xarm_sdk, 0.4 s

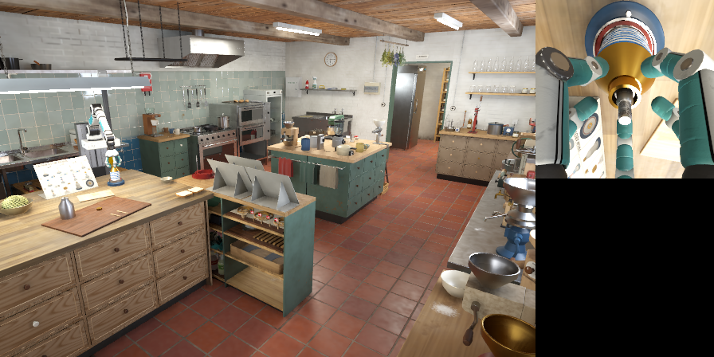R 680 -24 177, 0 0 -100, 77 -64 0, 58, tips 0 -38 147, 36 -11 147, 22 30 147, -22 30 147, -36 -12 147. Base. Camera 3866 -891 975, -73 61 -30, 64 76 0
arm.set_servo_cartesian([679.8, -24.2, 177.3, 179.9, 0.0, 50.1])
arm.set_gripper_position(314)
arm.move_thumb(0.0, -37.6, 146.6)
arm.move_index(35.7, -11.4, 146.6)
arm.move_middle(22.0, 30.0, 146.8)
arm.move_ring(-21.8, 29.7, 146.7)
arm.move_little(-35.8, -11.9, 146.5)
base.move(0.0, 0.0, 0.0)

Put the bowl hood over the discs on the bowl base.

arm.set_servo_cartesian([671.7, -23.6, 253.9, 178.8, -0.1, 52.6])
arm.set_gripper_position(315)
arm.move_thumb(0.0, -37.7, 146.5)
arm.move_index(35.9, -11.3, 146.5)
arm.move_middle(22.1, 30.2, 146.8)
arm.move_ring(-21.8, 29.9, 146.6)
arm.move_little(-35.9, -12.0, 146.5)
base.move(-0.2, 0.2, 0.0)
